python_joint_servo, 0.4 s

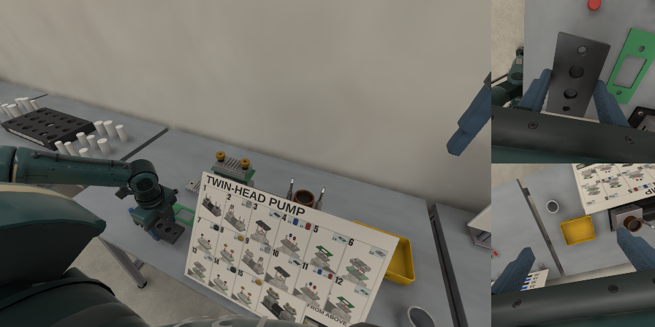R joints 135 35 -104 99 -52 97 -118, 394 -136 477, 0 0 -100, 0 100 0, 110. L joints 72 88 -108 114 74 -59 -56, 302 423 66, -1 0 -100, 100 5 -1, 56. Torso joints 456. Base. Head 29 40. Camera 104 41 613, 67 37 -64, 48 -88 0
right.servo_j([2.356, 0.609, -1.814, 1.730, -0.912, 1.699, -2.058])
right.gripper.move(0.110)
left.servo_j([1.264, 1.532, -1.880, 1.993, 1.284, -1.027, -0.974])
left.gripper.move(0.056)
torso.move(0.456)
base.move(0.000, 0.000, 0.000)
head.move(0.498, 0.700)

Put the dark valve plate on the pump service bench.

right.servo_j([2.355, 0.610, -1.815, 1.733, -0.913, 1.697, -2.057])
left.servo_j([1.303, 1.429, -2.071, 1.892, 1.238, -0.873, -0.921])
left.gripper.move(0.046)
